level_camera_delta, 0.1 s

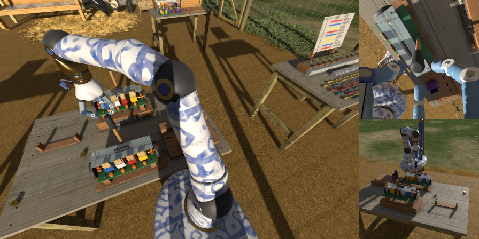R -308 410 386, 1 100 1, 63 -1 77, 44, tips 0 -30 146, 26 15 146, -26 15 146. Base. Camera 785, 0 77 64, 100 0 0

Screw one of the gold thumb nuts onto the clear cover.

R499497500500500500501t500500500i500500500m500500500 B500500500
